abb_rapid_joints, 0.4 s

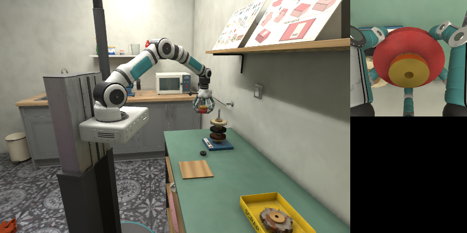R joints -54 49 67 0 63 2, 456 552 1052, 0 1 -100, 61 79 1, 102, tips 0 -60 146, 58 -18 147, 34 47 146, -34 46 146, -55 -18 146. Torso joints 784. Base. Camera 493 -767 1413, -17 94 -30, 98 18 0
MoveAbsJ [-54.2,49.4,67.0,0.4,62.8,1.8], vmax, fine, tool0;
g_MoveTo 101.8;
Set_thumb [0.0,-60.4,146.4];
Set_index [57.5,-18.5,146.7];
Set_middle [34.5,47.5,146.4];
Set_ring [-33.8,46.5,146.4];
Set_little [-55.4,-18.1,146.5];
Set_torso [783.7];
Set_base [0.0,0.0,0.0];

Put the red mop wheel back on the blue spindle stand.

MoveAbsJ [-48.2,47.0,61.8,0.2,70.7,1.4], vmax, fine, tool0;
g_MoveTo 86.8;
Set_thumb [0.0,-37.4,142.6];
Set_index [23.5,-7.8,138.9];
Set_middle [13.8,18.6,138.3];
Set_ring [-13.5,18.6,137.7];
Set_little [-22.4,-7.2,137.9];
